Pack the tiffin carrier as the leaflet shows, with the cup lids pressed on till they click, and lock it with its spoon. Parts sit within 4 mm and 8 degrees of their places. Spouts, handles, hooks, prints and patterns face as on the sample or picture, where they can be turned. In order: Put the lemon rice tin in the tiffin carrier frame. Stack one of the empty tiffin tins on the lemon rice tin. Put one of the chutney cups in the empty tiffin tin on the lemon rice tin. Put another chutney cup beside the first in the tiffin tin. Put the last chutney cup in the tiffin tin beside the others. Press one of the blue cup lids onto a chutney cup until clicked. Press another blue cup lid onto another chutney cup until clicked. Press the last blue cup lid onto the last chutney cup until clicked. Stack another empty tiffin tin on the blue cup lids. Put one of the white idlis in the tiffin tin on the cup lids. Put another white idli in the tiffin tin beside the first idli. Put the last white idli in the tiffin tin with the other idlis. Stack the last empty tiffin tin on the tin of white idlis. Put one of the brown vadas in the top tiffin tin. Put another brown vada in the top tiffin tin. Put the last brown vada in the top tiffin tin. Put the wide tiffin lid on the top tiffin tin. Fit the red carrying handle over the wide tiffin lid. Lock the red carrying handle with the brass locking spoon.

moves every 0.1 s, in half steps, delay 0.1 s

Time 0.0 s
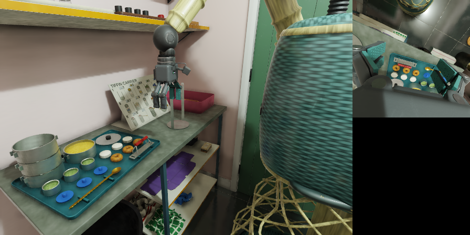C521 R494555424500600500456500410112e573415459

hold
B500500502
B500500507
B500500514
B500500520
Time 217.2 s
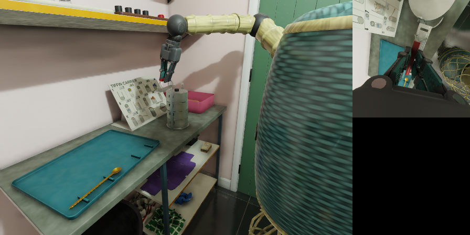C521 R492538482474596513584529455013e617485522

R557490581e578552509
R559504582503504500500e576562508
R559512582
R556516576501504499500
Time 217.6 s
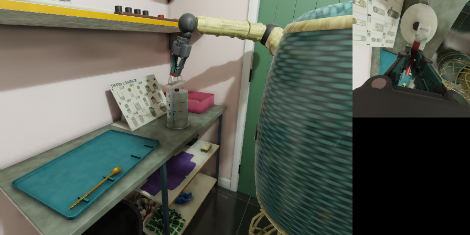C521 R505537500474596514583530453013e634498524

R545514559
R530508540
R514504520
hold
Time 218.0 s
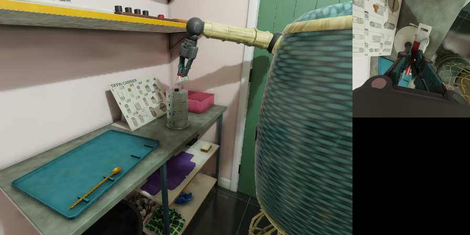C521 R512540510475596514583529452013e642506524

R499500499
hold
R497500500
R487500507
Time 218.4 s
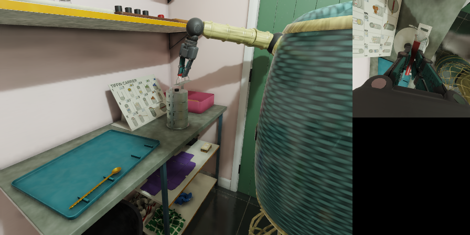C521 R512540510475596515583529452013e642505524

R473502515
R464504517
R463504519
R474508513
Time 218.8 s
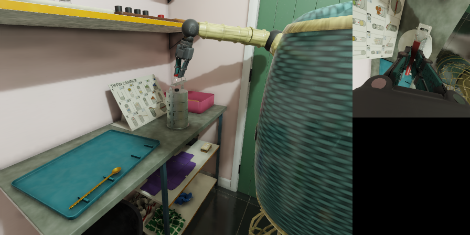C521 R504541514475596514583529452013e636501525

R489514505
R497516500
R500514500
R499508499
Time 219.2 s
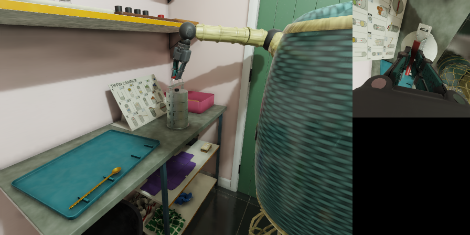C521 R503544515475596514583529452013e636501525

R500502497
hold
hold
R499506499
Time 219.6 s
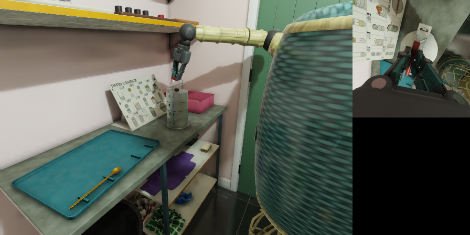C521 R503545515475596514583529452013e636501525

R499516499
R501518499
R501516499
hold
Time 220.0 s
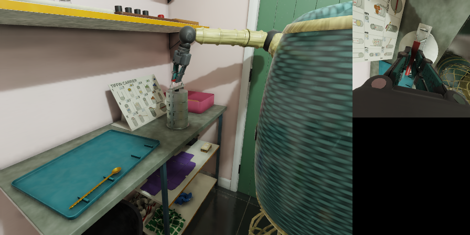C521 R503549515475596515583529452013e636503525

R499502499500500500517
R499502499
hold
hold
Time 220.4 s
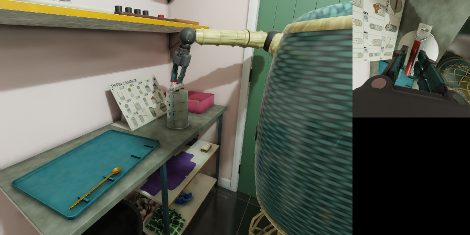C521 R503549515475596514583529452030e636503525

hold
hold
R503482497e500502500
R506464494500500500510e501496499
R505458487e499492499
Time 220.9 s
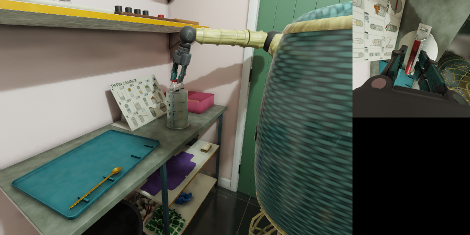C521 R504545514475596514583529452030e636502525

R499464479
R480480456499500499500
R461494433496498498500
R448506417496496498500
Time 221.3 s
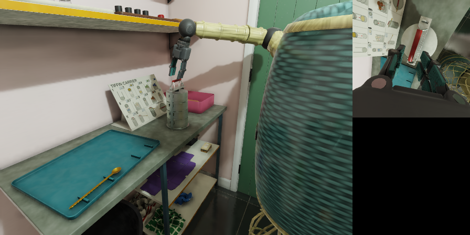C521 R500541505475596513583528452040e631496525

R447514410494496497500e428454497
R447522410494498497500e422460497
R447530412493498498500e422464494
R448538414493498498500e421470492
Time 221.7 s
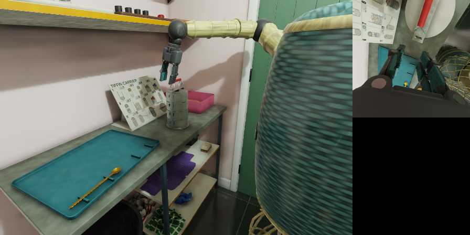C521 R488546485477597509585524453040e614486523

R451544417493498498500e418478492
R451550420492498497500e418484492
R452556421490498498500e418488489
R454560422490498498500e417494488
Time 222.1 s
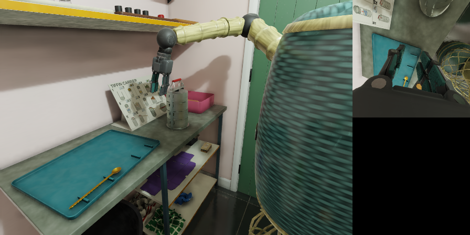C521 R478557467480598503586519453040e595482521

R455560424492498497500e414500488
R455558424490498496500e413506486
R454558422489498497500e413510484
R454558422490498498500e413512481
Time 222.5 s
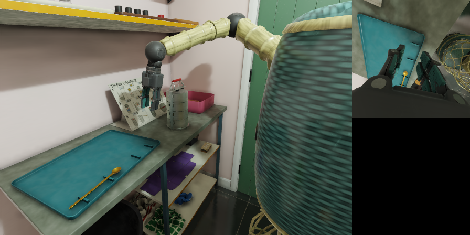C521 R467571448484599496587512453040e575482517

R455558424490498498500e413518478
R455560424490498498500e414522477
R454560425490500498500e412526471
R455558424492500497500e416524470
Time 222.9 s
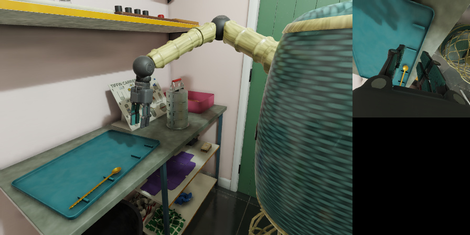C521 R459583433486599490588507453040e555486510

R454558422492498497500e416530467
R454558422492498500500e417536465
R454558425492498500500e420536463
R454558425493498498500e422538458
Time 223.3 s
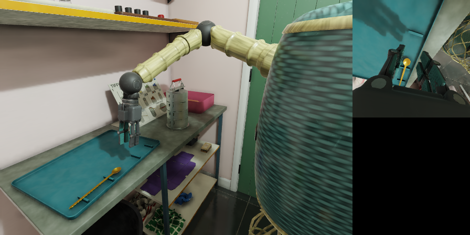C521 R449596416489598484589503454040e536493502

R457556428494498500500e427540459
R466544444494500500500e446532466
R477528461e464522476
R488514481499500501500
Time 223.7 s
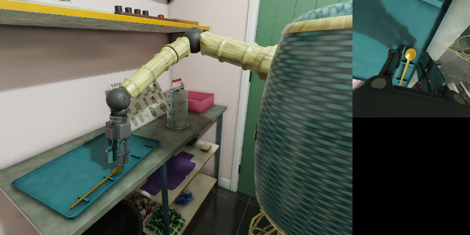C521 R442606403490598481589500454040e523500494

R496504496
hold
hold
R500512500
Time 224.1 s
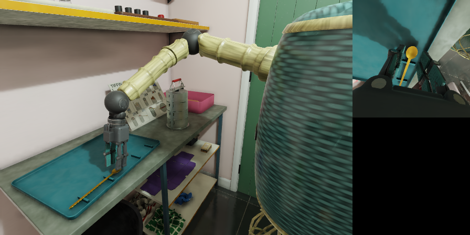C521 R441607403490598480589500454040e523501493

R500524500
R500530500
R499526501
R500514500
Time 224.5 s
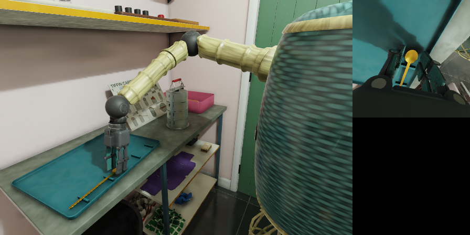C521 R441613403490598480589500454040e521503493

R500504500
hold
R500500500500500500478
hold
hold
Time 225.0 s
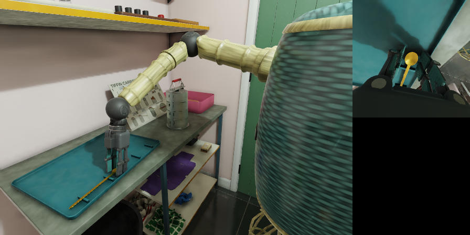C521 R441613403490598480589500454035e521503493

hold
hold
hold
R501482499e507496504
R504460502e514486509
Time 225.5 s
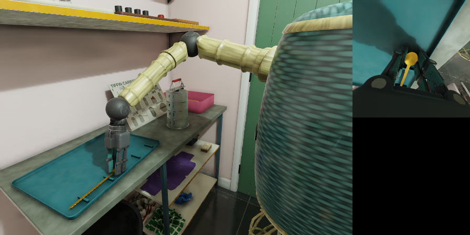C521 R441613403490598480589500454027e522503493

R518442519e533472521
R532434539e554462534
R547440558e572470547
R556450568e582476552
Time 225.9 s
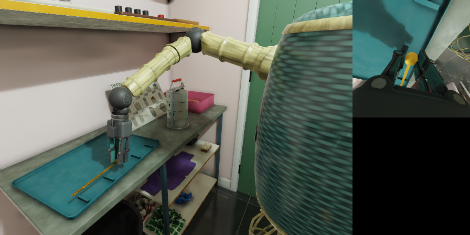C521 R446600409489597480589501454027e533496500

R560458569e588482552
R560460569e592484550
R560460572500502497500e595486548
R562460574e597492543
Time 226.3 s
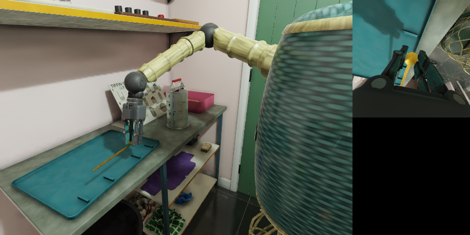C521 R459590425489597480589500454027e553492512

R562460574e599496541
R560460572e601498537
R559458571501502499500e602498532
R559458571e601504528
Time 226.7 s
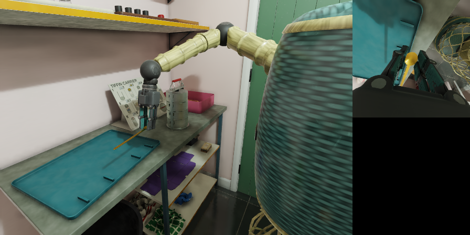C521 R473581441489597480588500453027e576492520

R560458572
R560460572
R560460572500502500500
R560458572e600524512
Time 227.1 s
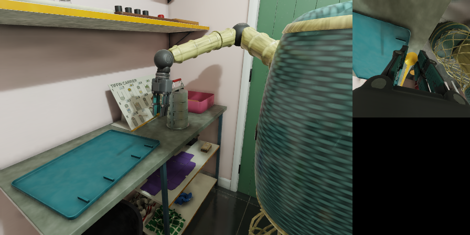C521 R486572457489597480588500452027e599494525

R560458572e595532509
R560460572
R560462572
R560464575501502499500
